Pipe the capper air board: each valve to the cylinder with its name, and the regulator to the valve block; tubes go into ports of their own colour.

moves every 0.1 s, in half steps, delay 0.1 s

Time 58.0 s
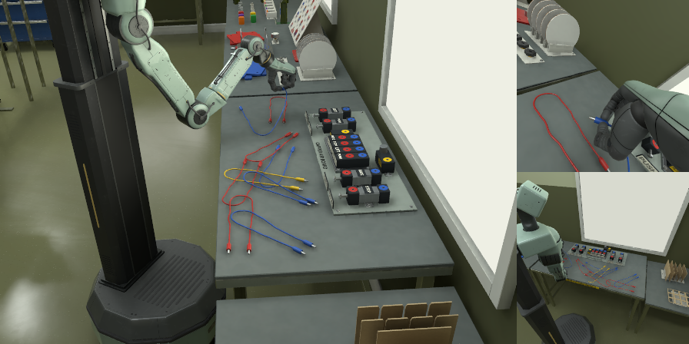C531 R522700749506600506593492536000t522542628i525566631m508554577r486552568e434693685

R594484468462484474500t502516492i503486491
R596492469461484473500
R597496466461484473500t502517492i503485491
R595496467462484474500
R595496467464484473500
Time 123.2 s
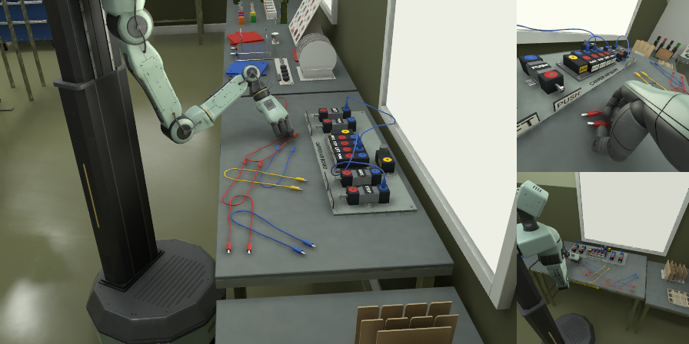C531 R521726698530595511536500407011t522534629i523578631m508552589r487549579e422700672

R497504499
hold
Rt500501500i500498500
Rt500505500i500495500
hold
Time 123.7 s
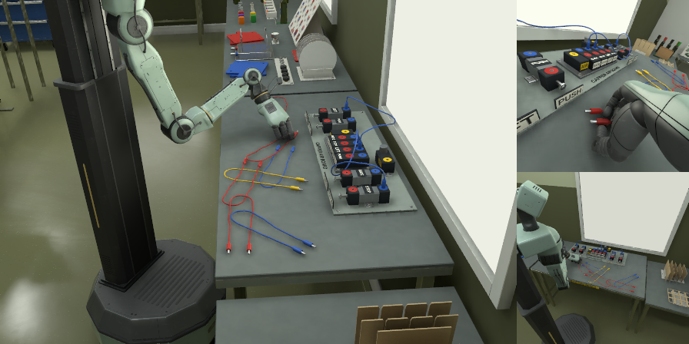C531 R521727698531594512535500406010t522535628i524577631m508552589r487549579e421701672

Ri501495500
Ri501495500
Ri501495500
Rt500501500i500495500
Rt500503500i500495500
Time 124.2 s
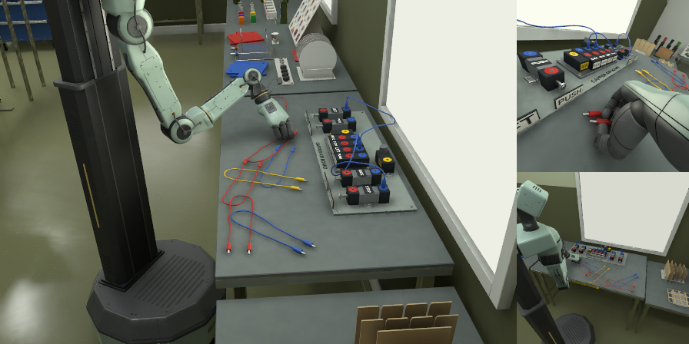C531 R521727698531594512535500406002t522540628i525570631m508552589r487549579e421701672

Rt500501500i500499499
Rt500503499i501496498m500500499r500500499
Rt500506498i501494497m500500496r500500496
hold
Rt500506498m500500496r500500496
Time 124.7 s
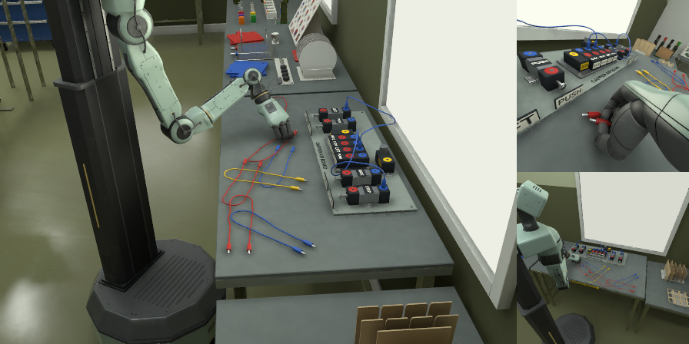C531 R521727698531594512535500407000t522541628i525567630m508552587r487549578e421701672

R499496498i501494498m500500496r500500497
R497486499m500500496r500500497
R489478497i501495498m500500496r500501497
R483472493t500504498i500496498m500500496r500501497
R478472491t500503499i500497499m500501497
